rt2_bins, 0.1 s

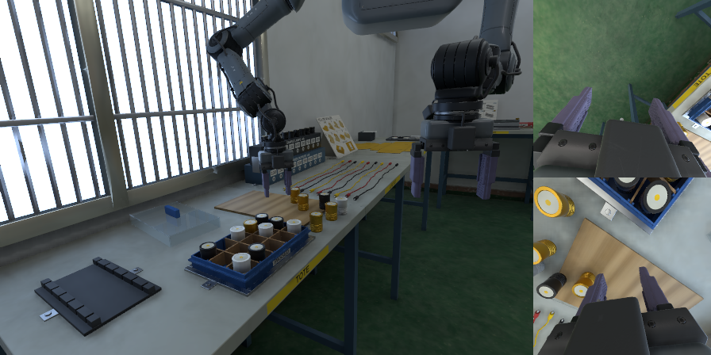R 211 -343 84, 0 0 -100, 42 -91 0, 54. L 463 33 170, 0 0 -100, 0 -100 0, 94. Base. Camera 1025 -135 332, -93 -27 -24, -27 96 -6

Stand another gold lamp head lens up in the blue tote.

0 110 131 128 128 128 128 108 128 128 128 128 128 128 0 128 128 128
